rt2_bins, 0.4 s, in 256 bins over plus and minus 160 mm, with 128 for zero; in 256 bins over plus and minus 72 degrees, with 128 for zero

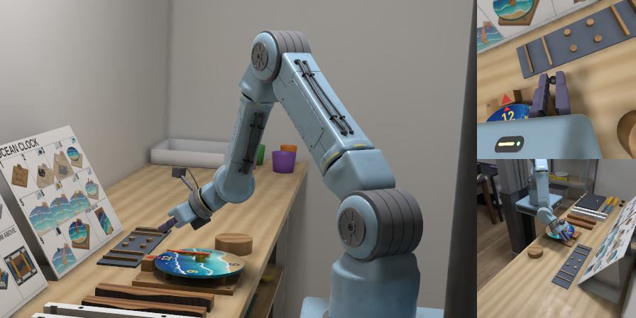R 514 -394 78, 79 -15 -60, -19 -98 -1, 11. Base. Camera 118 1311 534, 14 -98 -17, -99 -15 5

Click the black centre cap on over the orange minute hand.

0 78 182 132 128 128 139 255 128 128 128
